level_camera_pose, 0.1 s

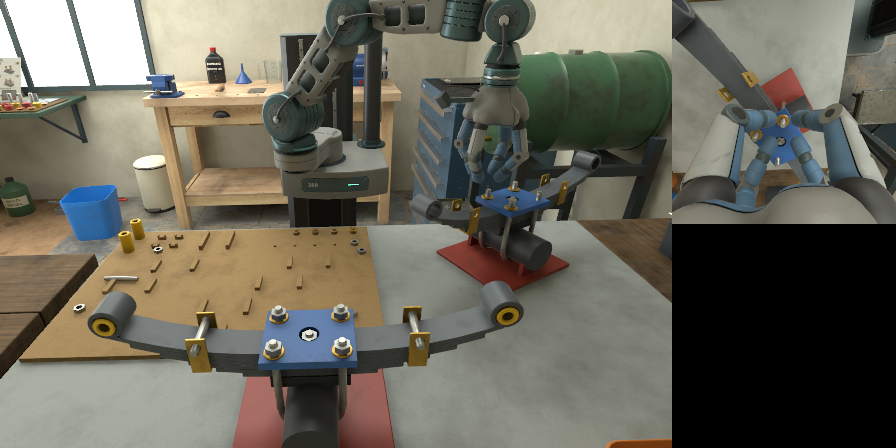R 285 284 753, 0 100 0, 73 0 69, 33, tips 0 -26 158, 26 0 157, 0 26 157, -26 0 157. Base. Camera 487, -1 46 89, 100 2 0
R571571438500600500573500569033t500500500i500500500m500500500r500500500 B500500500

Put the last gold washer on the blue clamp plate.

R562572442500600500573500569034
